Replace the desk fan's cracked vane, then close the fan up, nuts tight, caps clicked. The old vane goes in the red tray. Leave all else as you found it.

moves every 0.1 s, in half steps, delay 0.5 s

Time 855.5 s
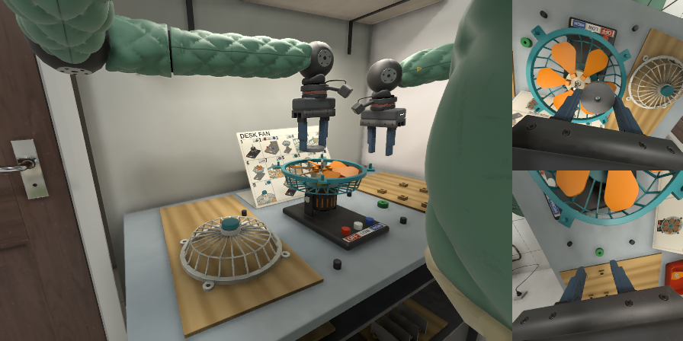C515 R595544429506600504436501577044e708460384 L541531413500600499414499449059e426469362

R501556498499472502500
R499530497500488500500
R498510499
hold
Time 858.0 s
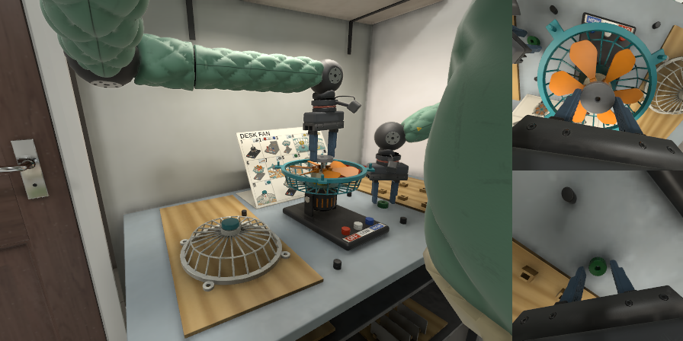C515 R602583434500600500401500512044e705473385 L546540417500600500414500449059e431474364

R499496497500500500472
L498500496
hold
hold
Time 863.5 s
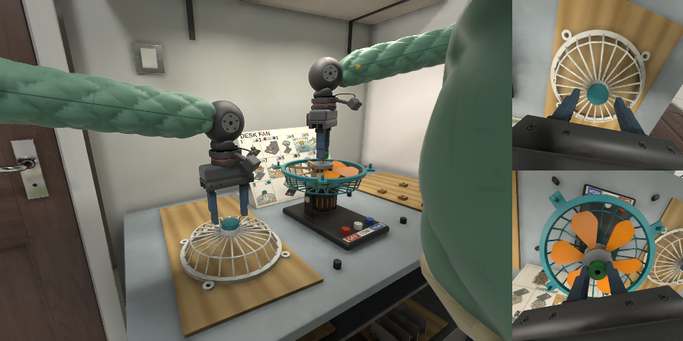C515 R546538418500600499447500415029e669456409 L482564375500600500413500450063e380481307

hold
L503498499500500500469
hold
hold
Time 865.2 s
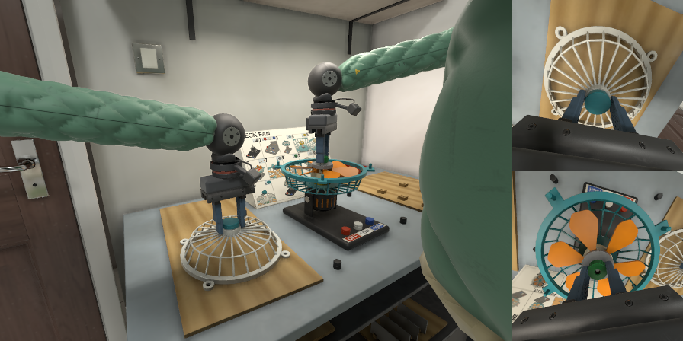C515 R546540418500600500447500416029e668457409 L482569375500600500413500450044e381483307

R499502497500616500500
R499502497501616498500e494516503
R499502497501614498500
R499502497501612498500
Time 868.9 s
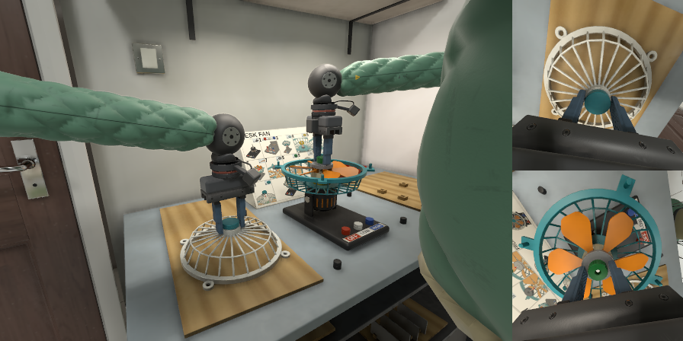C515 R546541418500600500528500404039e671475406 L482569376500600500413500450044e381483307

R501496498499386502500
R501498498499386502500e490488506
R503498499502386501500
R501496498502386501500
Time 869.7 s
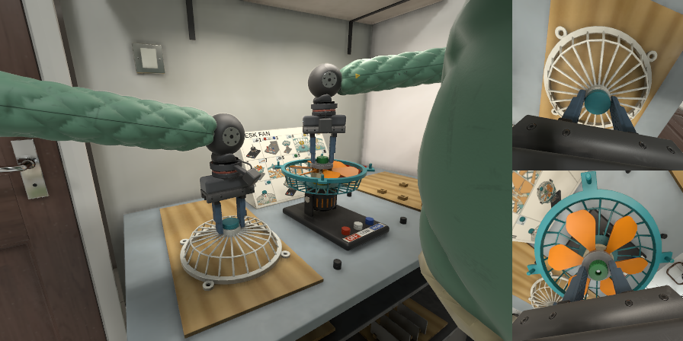C515 R546541417500600499600500498039e671470407 L482569375500600500413500450044e381483307

R502498497499386502500
R503498499499388502500e488492505
R503498499500388500500
R501496498502390501500
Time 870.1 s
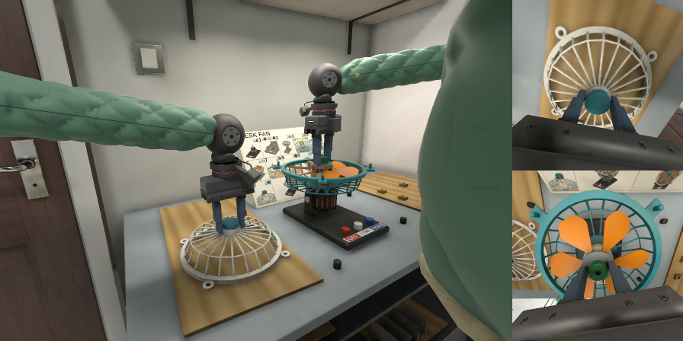C515 R546541418500600499560501580039e670466408 L482569375500600500413500450044e381483307

R502498497499386502500e488492505
R501498498499384502500
R503496499499388502500
R503496499502388501500
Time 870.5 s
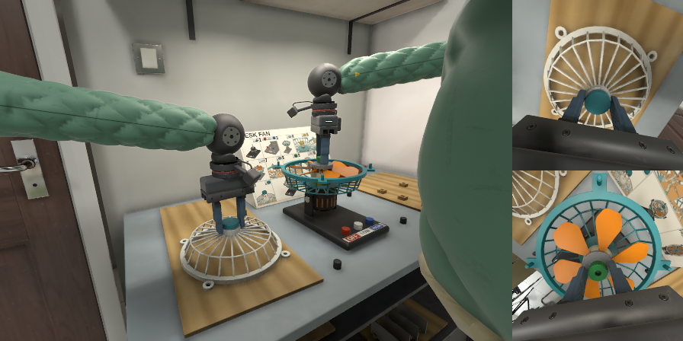C515 R546541418500600499481501598039e669464408 L482569375500600500413500450044e381483307

R501496498502390501500e488490505
R501496498500386500500
R501496498499386502500
R502500497499388502500
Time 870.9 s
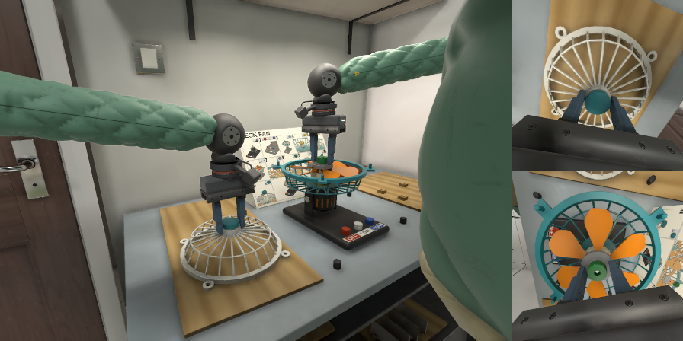C515 R546541417500600499414501551039e669462408 L482569375500600500413500450044e381483307

R502498497500390500500e493492505
R501498498500412500500 L501496498e502502508
R501496498500456500500 Le502496508
hold
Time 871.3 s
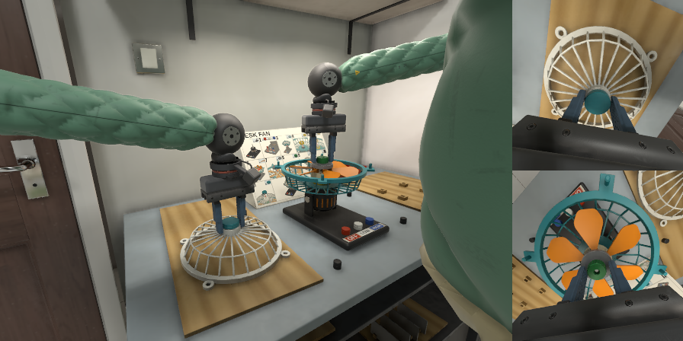C515 R546541418500600500404500470039e669459408 L482569375500600500413500450044e381482307

hold
R501498498500502500477
hold
hold
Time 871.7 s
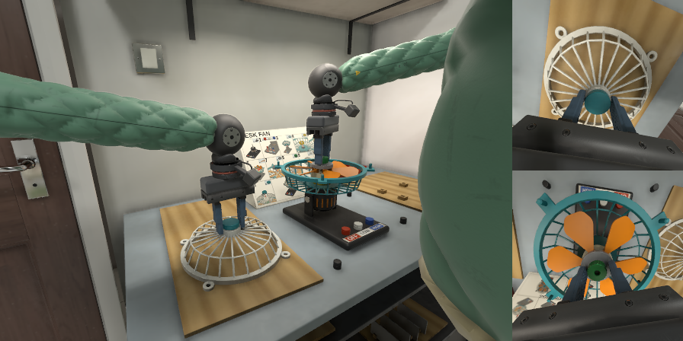C515 R546541418500600500445500416039e669457409 L482569375500600500413501450044e381482307

hold
hold
hold
R502498497500546500500
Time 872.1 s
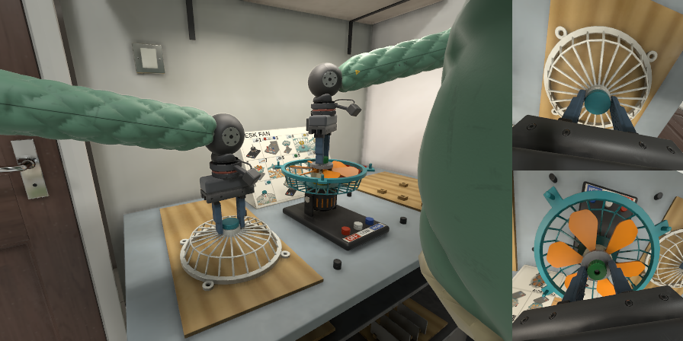C515 R546541417500600500447500416034e668457409 L482569375500600500413500450044e381482307

R502498497500592500500
R502498497500610500500
R502498497501612498500
R500498496501616498500e491510504
R500498496501614498500
R500498496499612497500
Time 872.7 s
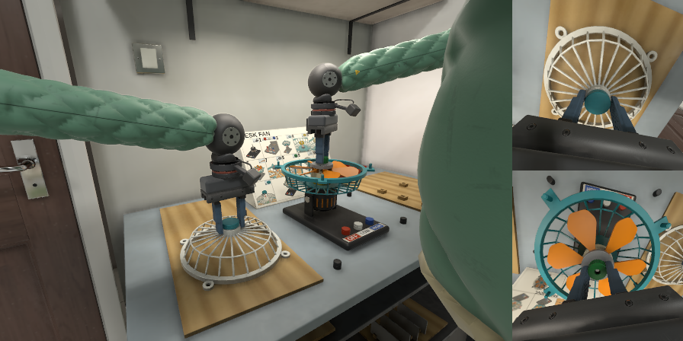C515 R546541418500600500428500430029e669458409 L482569375500600500413500450044e381482307

R500498496499614497500
R500498496499614497500e486516504
R499498497499612497500
R498498496498614496500e485512505
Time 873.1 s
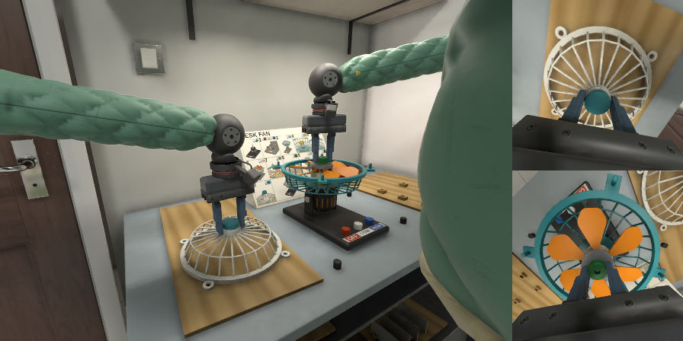C515 R546541418500600500400500495029e669460408 L482569375500600500413500450044e381482307

R498498496497616498500
R498498496497614498500
R498498496497614498500e491512504
R497498498497614498500
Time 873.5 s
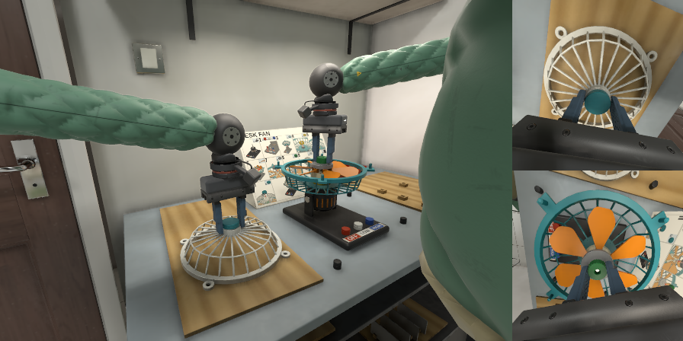C515 R546541418499600500429499570029e670463408 L482569375500600500413500450044e381482307

R497498498497614498500
R498498499497614501500
R498498499497616501500e493520500
R498498499497612501500
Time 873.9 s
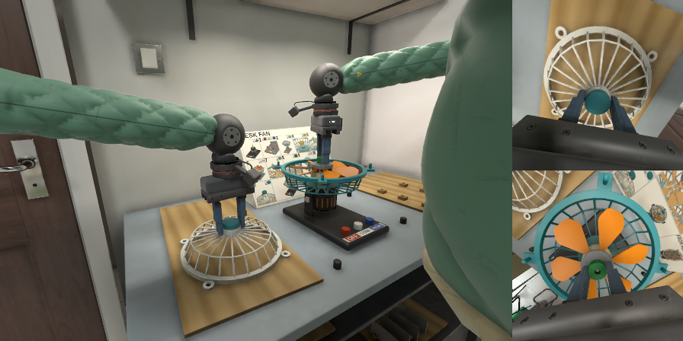C515 R546541418500600501504499600029e671465407 L482569375500600500413500450044e381482307

R498498499499614502500
R498498499499614502500e493516500
R498498499499612502500
R500498500499614502500
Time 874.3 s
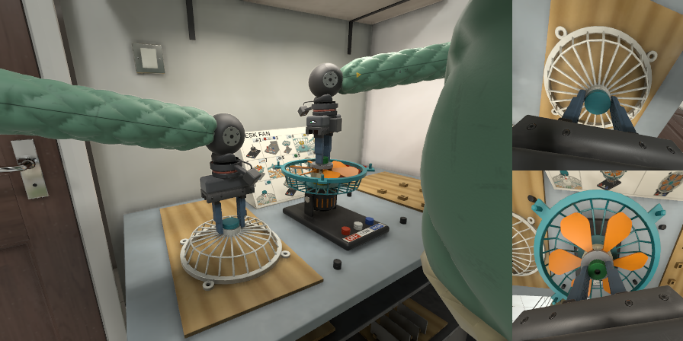C515 R546541417500600500583500555029e670468407 L482569375500600500413500450044e381482307

R500498500500614500500e496520500
R500498500500614500500
R500498500500604500500
R500498500500566500500
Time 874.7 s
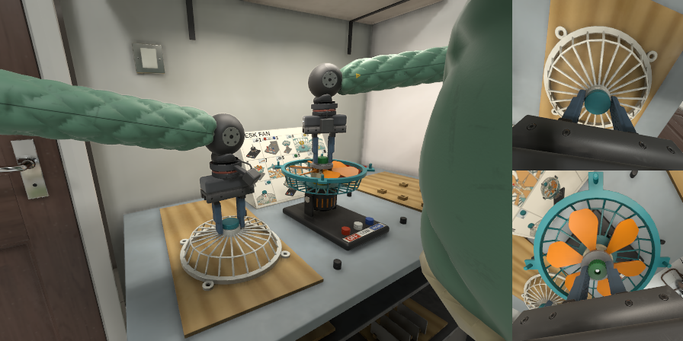C515 R546541417500600500599500486029e671470407 L482569375500600500413500450044e381482307

R501498498500526500500
hold
hold
R501498498500500500510
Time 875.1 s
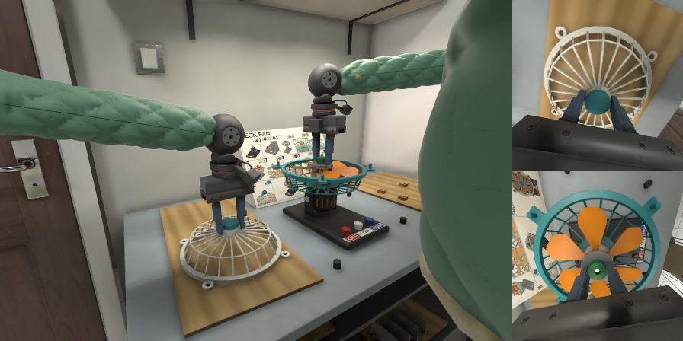C515 R546541417500600499555499417029e671474406 L482569375500600500413500450044e381482307

hold
hold
hold
R501496498500494500500
R501496498502454501500e493490505
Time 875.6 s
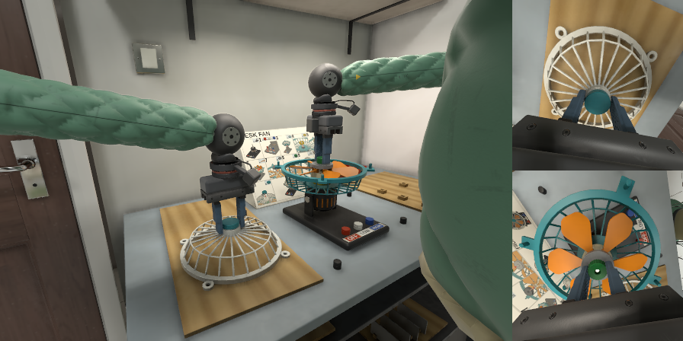C515 R546541417500600499529499404029e671475406 L482569375500600500413500450044e381482307

R503498499502412501500
R503496499500390500500
R502496497499388502500e493488505
R501498498499390502500
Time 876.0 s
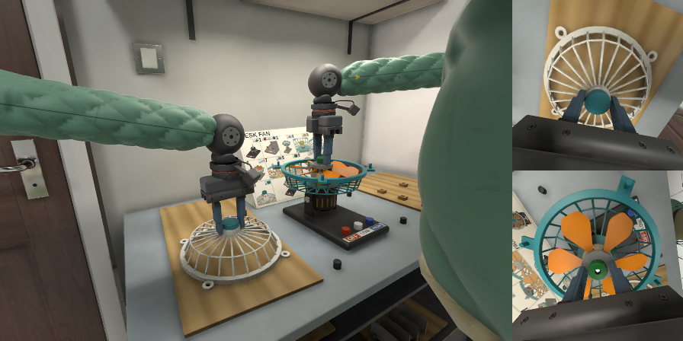C515 R546541418500600499529499404039e671475406 L482569375500600500413500450044e381482307

R501498498502388501500
R501496498502388501500e490488506
R502496497499388502500
R501496498499386502500
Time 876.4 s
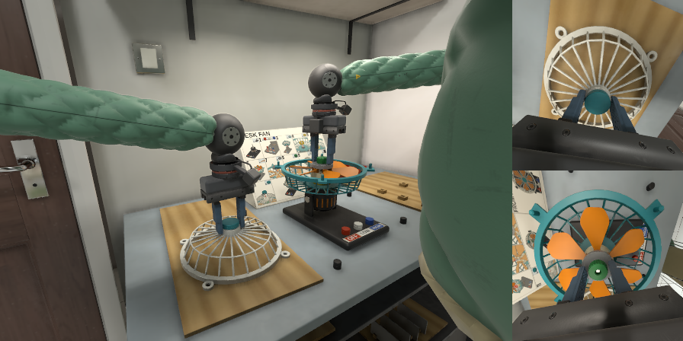C515 R546541418500600499581500441039e671472407 L482569375500600500413500450044e381482307

R501498498500390500500e490492506
R503498499502388501500
R503498499501386503500
R504498498499388502500e491494504
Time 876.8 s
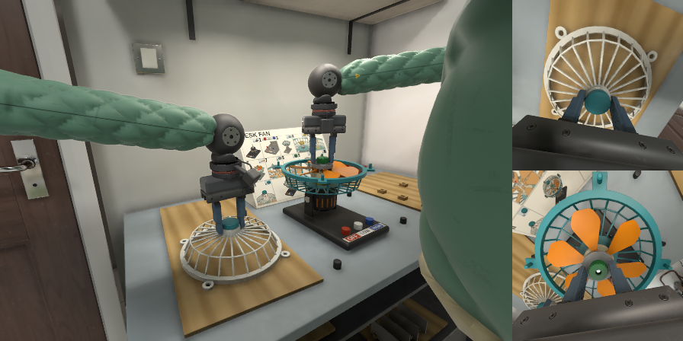C515 R546541418500600499600500509039e671470407 L482569375500600500413500450044e381482307

R501496498500388500500
R501496498500390500500e487490506
R501498498499386502500
R501496498499388502500
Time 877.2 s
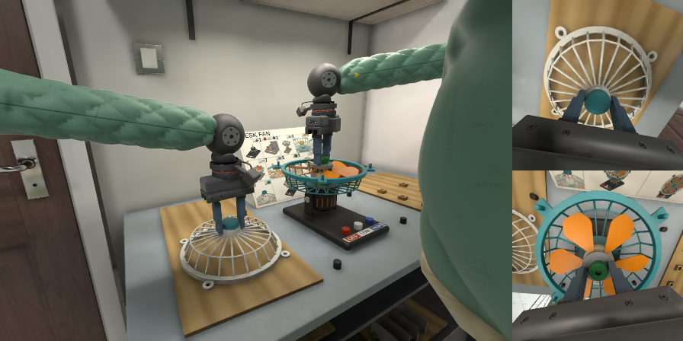C515 R546541418500600499551501586039e670467408 L482569375500600500413500450044e381482307

R504498498499386502500e491492504
R504498498502388501500
R501498498502386501500
R501496498499390502500e491494504
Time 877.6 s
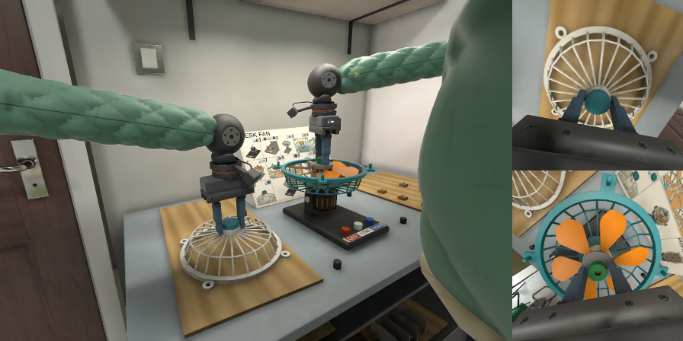C515 R546541417501600499481501598039e669464408 L482569375500600500413500450044e381482307

R501496498499388502500
R501498498500388500500
R501498498500388500500e490490506
R501496498500386500500
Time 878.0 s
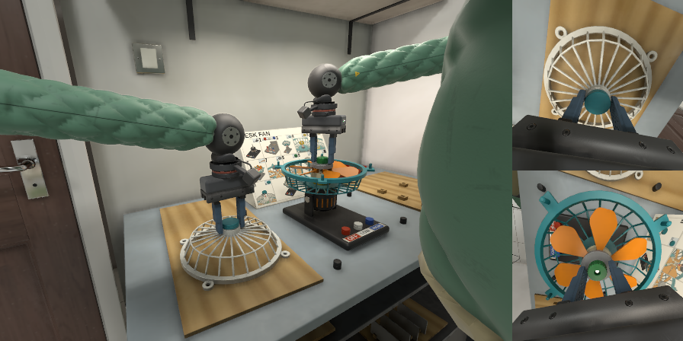C515 R546541417500600500409500542039e669462408 L482569375500600500413500450044e381482307

R501496498500394500500
R502496497499432502500
hold
R503498499500496500500
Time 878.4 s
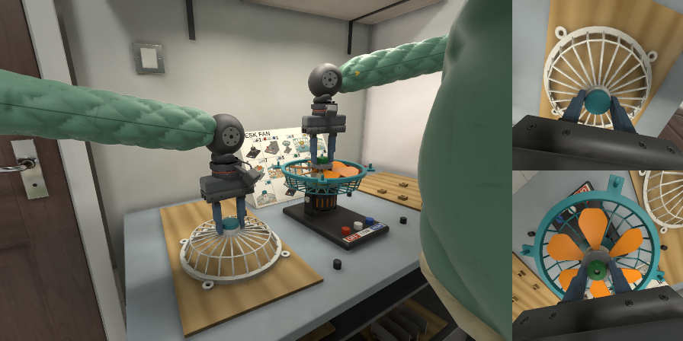C515 R546541417500600500408500462039e669459409 L482569375500600500413500450044e381482307

R501498498500500500477
R501498498
hold
hold
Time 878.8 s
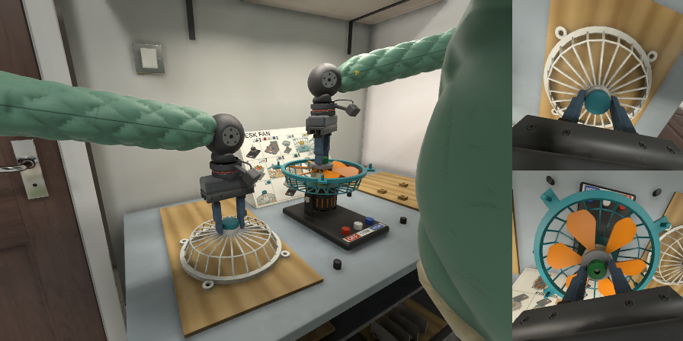C515 R546541418500600499445500416039e669458409 L482569375500600500413500450044e381483307

hold
hold
hold
hold
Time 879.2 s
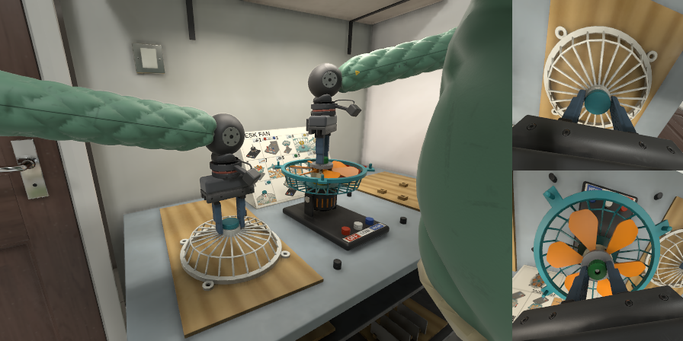C515 R546541418500600499447499415029e669458409 L482569375500600500413500450044e381483307

R500498496
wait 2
R500498496500546500500
R500498496501592498500
R500498496501612498500e494512503
R500498496501614498500
R500498496501612498500
R500498496499614497500e491512504
R499498495499616497500
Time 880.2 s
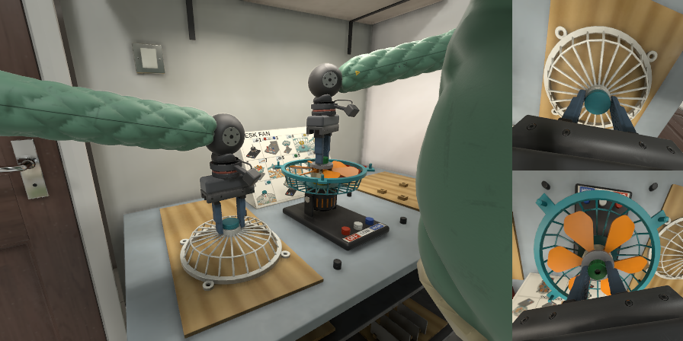C515 R546541418500600499429499429029e669459409 L482569375500600500413500450044e381483307

R499498495499612497500
R499498495498616496500
R499498495498612496500e488514505
R499498495498614496500
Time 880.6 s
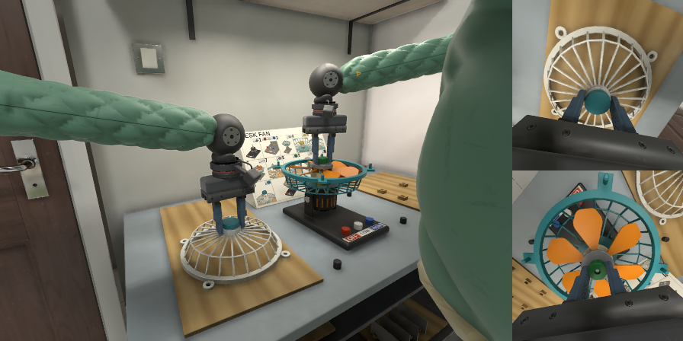C515 R546541418499600500401499516029e670461408 L482569375500600500413500450044e381483307

R499498495497614498500
R498498496497614498500e491514504
R498498496497614498500
R496498495496616500500
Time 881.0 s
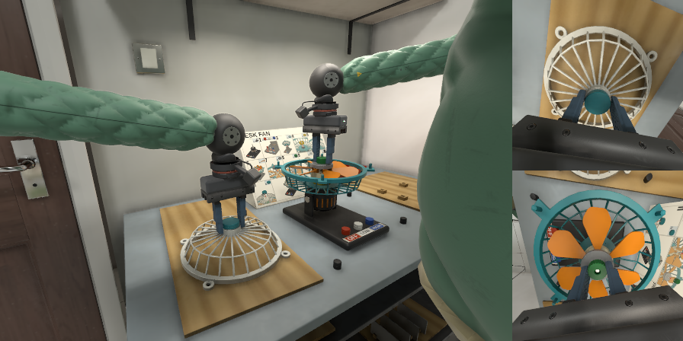C515 R546541418499600500445499583029e670464408 L482569375500600500413500450044e381483307

R498498496496614500500e492516502
R498498496497612501500
R498498496497614501500
R497498498497612501500
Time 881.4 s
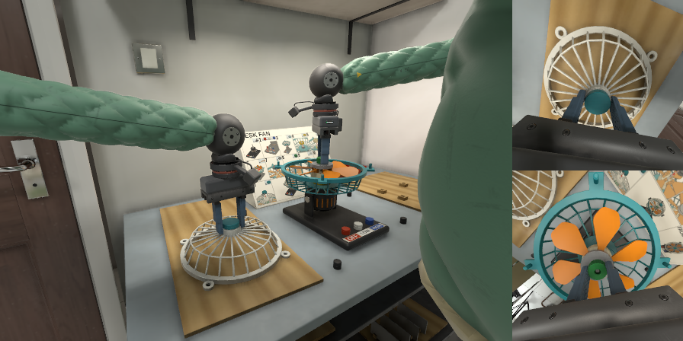C515 R546541417500600501525499597029e670466408 L482569375500600500413500450044e381483307

R497498498497614501500e495516501
R497498498497614501500
R498498499499612502500
R499498497499612502500e498518499
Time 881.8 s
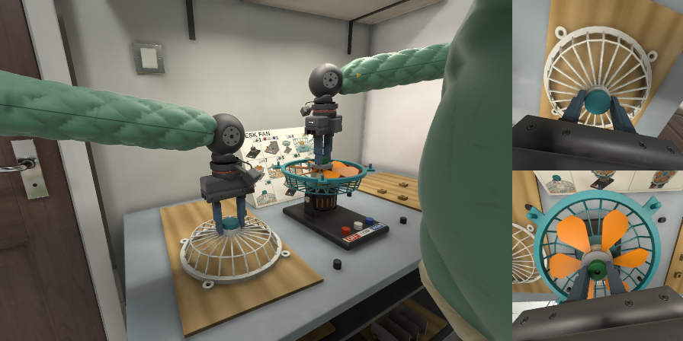C515 R546541417500600500589499546029e670468407 L482569375500600500413500450044e381483307

R499498497499614502500
R499498497499616502500
R499498497500604500500
R499498497500564500500e495510501
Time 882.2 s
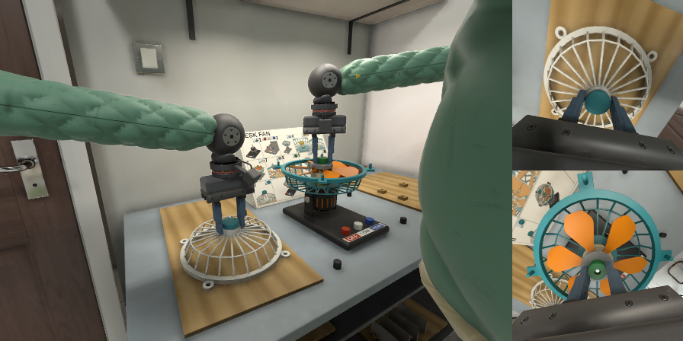C515 R546541417501600500594499465029e670471407 L482569375500600500413500450044e381483307

R499496497500524500500
hold
hold
hold
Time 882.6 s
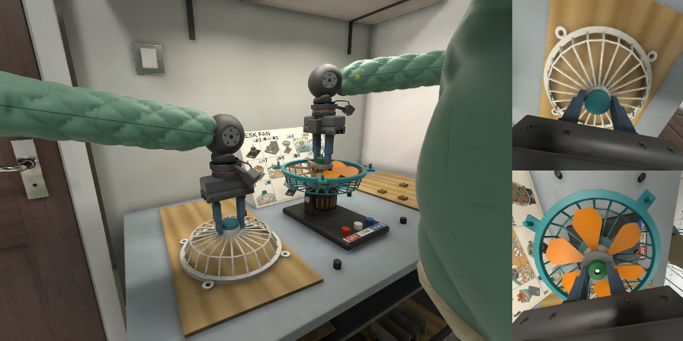C515 R546541417500600499539499408029e671474407 L482569375500600500413500450044e381483307

hold
hold
R499496497500500500510
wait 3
R503498499500476500500
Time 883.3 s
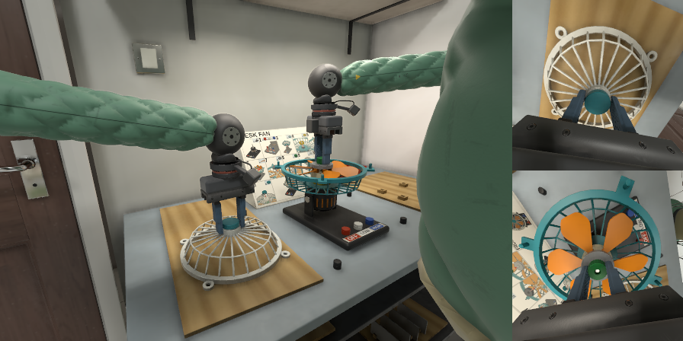C515 R546541417500600499528499404029e671474407 L482569375500600500413500450044e381483307

R504498498501434503500
R504498498501406503500
R501498498500396500500e492486507
R501498498500396500500
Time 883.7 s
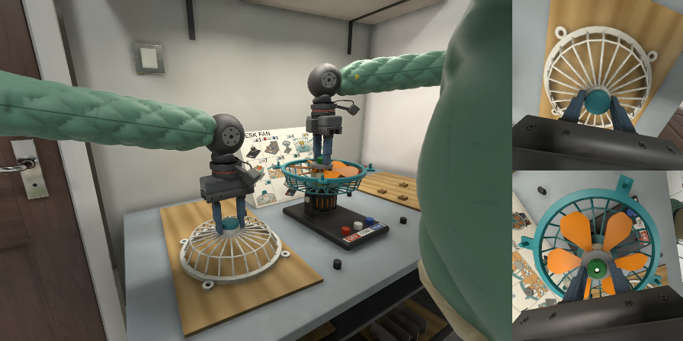C515 R545541417500600499528499404039e671474407 L482569375500600500413500450044e381483307

R501496498499396502500
R502496497499394502500
R501498498502396501500e490488506
R501498498502396501500
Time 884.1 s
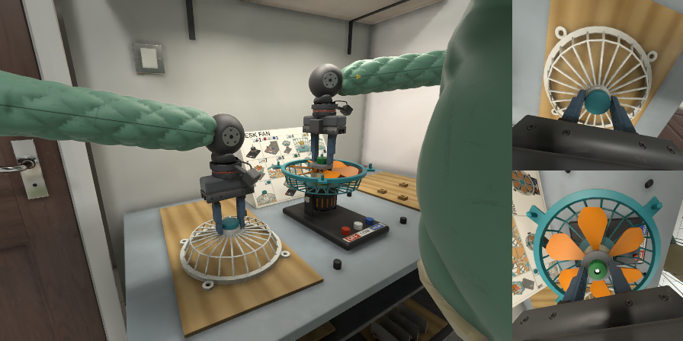C515 R546541417500600499577500437039e671472407 L482569375500600500413500450044e381483307

R501496498500396500500
R502498497499396502500
R503496499499394502500e491494504
R503496499500396500500
